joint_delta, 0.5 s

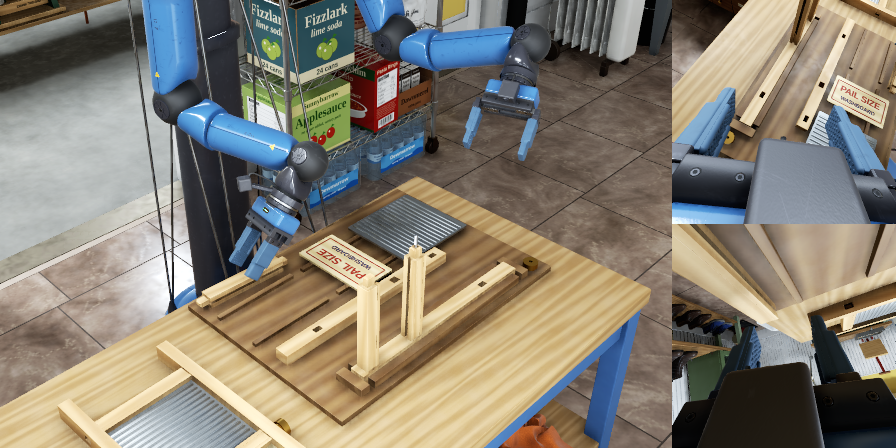R joints -7 -10 100 -42 -101 -69, 346 -332 86, -11 -67 -73, 96 -27 11, 53. L joints 3 23 86 52 -92 -68, 611 66 261, 20 -77 -60, -97 -25 1, 94. Torso joints 745. Base. Camera 1328 -1192 1055, -55 62 -56, 75 66 -1

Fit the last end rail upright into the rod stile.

R477453500439512437500 L500500499500500500500 B500500500
